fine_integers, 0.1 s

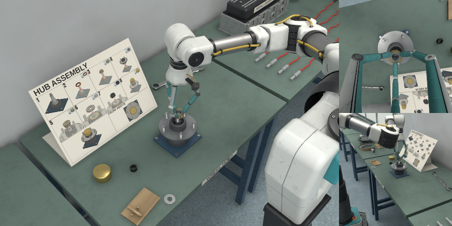R 512 -130 153, 0 0 -100, 61 79 0, 28, tips 0 -19 198, 18 10 199, -18 10 199. Base. Camera -103 490 1043, 51 -48 -72, -68 -73 0
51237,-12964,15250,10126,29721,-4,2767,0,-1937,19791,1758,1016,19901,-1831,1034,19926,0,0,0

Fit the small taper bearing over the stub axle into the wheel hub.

51200,-12889,15095,10130,29731,29,1303,0,459,18980,-1445,-883,18398,1463,-870,18420,6,4,1
